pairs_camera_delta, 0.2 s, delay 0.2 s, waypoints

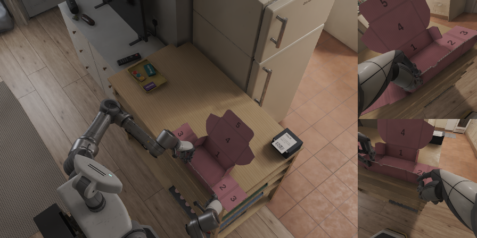R 125 425 1711, -40 25 88, 78 -41 47, 0, tips 27 85 102, 32 119 131, 6 43 71, -11 40 64. L 44 221 1851, 0 73 68, -89 31 -32, 0, tips 17 -41 134, 26 -55 136, 5 -52 132, -11 -47 60. Base. Camera 2549, -2 -55 -84

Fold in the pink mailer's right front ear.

R: position x=+23 y=-47 z=+32 rotation rx=-0.1 ry=+0.1 rz=-0.2 thumb thumb_x=+0 thumb_y=+0 thumb_z=+0 index index_x=+0 index_y=+0 index_z=+1 middle middle_x=+1 middle_y=+0 middle_z=-1 ring ring_x=+0 ring_y=+0 ring_z=+1 | L: position x=-1 y=+8 z=+9 rotation rx=+0.0 ry=+0.0 rz=+0.6 thumb thumb_x=+6 thumb_y=-43 thumb_z=-24 index index_x=-9 index_y=+25 index_z=-12 middle middle_x=-1 middle_y=+13 middle_z=-8 ring ring_x=+0 ring_y=+0 ring_z=+0 | base forward=+0 left=+0 turn_left=+0.0
